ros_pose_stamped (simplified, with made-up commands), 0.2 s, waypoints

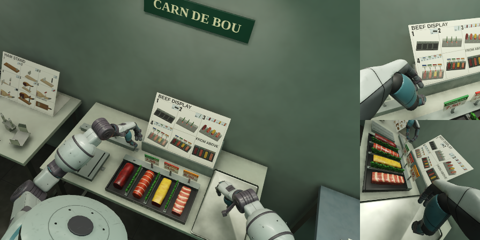R 664 -303 156, 13 -12 -98, 67 74 0, 58, tips 21 19 153, 30 98 155, 6 97 155. L 755 241 174, 9 -43 -90, -99 -9 -5, 21, tips 22 -37 153, 30 -78 154, 6 -79 154. Base. Camera -109 -258 1492, 63 20 -75, 41 -90 11
right_pose: {position: {x: 0.6636, y: -0.3030, z: 0.1557}, orientation: {x: 0.358, y: 0.929, z: -0.032, w: 0.083}}
right_gripper: {position: 0.0584}
right_thumb: {thumb_x: 0.0212, thumb_y: 0.0188, thumb_z: 0.1533}
right_index: {index_x: 0.0304, index_y: 0.0976, index_z: 0.1551}
right_middle: {middle_x: 0.0061, middle_y: 0.0975, middle_z: 0.1547}
left_pose: {position: {x: 0.7552, y: 0.2410, z: 0.1736}, orientation: {x: 0.716, y: -0.660, z: 0.184, w: 0.134}}
left_gripper: {position: 0.0213}
left_thumb: {thumb_x: 0.0218, thumb_y: -0.0368, thumb_z: 0.1529}
left_index: {index_x: 0.0303, index_y: -0.0784, index_z: 0.1545}
left_middle: {middle_x: 0.0057, middle_y: -0.0787, middle_z: 0.1542}
base: {forward: 0.0000, left: 0.0000, turn_left: 0.000}

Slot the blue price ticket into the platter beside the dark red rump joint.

right_pose: {position: {x: 0.6639, y: -0.3034, z: 0.1553}, orientation: {x: 0.356, y: 0.930, z: -0.030, w: 0.081}}
right_gripper: {position: 0.0589}
right_thumb: {thumb_x: 0.0209, thumb_y: 0.0184, thumb_z: 0.1533}
right_middle: {middle_x: 0.0061, middle_y: 0.0976, middle_z: 0.1547}
left_pose: {position: {x: 0.7694, y: 0.2922, z: 0.1727}, orientation: {x: 0.724, y: -0.652, z: 0.183, w: 0.131}}
left_gripper: {position: 0.0217}
left_thumb: {thumb_x: 0.0217, thumb_y: -0.0374, thumb_z: 0.1530}
left_index: {index_x: 0.0302, index_y: -0.0785, index_z: 0.1545}
left_middle: {middle_x: 0.0057, middle_y: -0.0788, middle_z: 0.1542}
base: {forward: -0.0004, left: -0.0004, turn_left: 0.000}
